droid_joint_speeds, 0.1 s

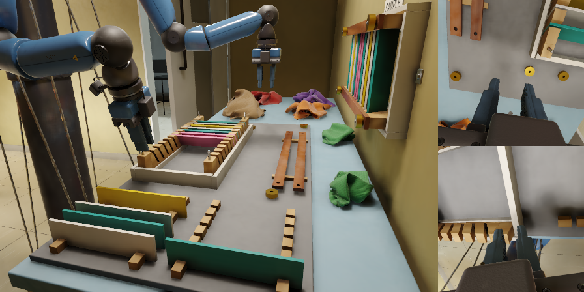R joints 4 -20 115 18 -96 -2, 312 -162 122, 0 31 -95, 0 -95 -31, 18. L joints 15 18 88 0 -107 -105, 527 339 194, 0 0 -100, -100 0 0, 32. Torso joints 831. Base. Camera 667 -728 328, -28 90 -32, 96 28 -3

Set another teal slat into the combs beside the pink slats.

[0.74, 0.04, -0.07, -0.35, -0.05, -0.78, 0.81, 0.00, 0.00, 0.01, 0.00, 0.00, 0.00, 0.66, 0.000, 0.000, 0.000, 0.00]
